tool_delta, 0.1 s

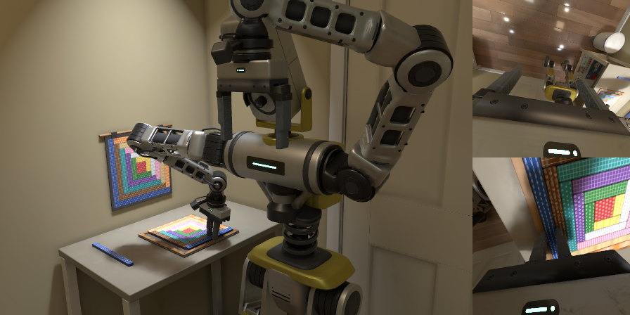R -103 598 1382, -14 98 13, -72 -19 67, 19. L 23 118 659, 0 100 0, -72 0 69, 110. Base. Camera 628, -1 22 97, 100 3 0

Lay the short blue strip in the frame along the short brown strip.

R500500500500500500481 L500500500 B500500500
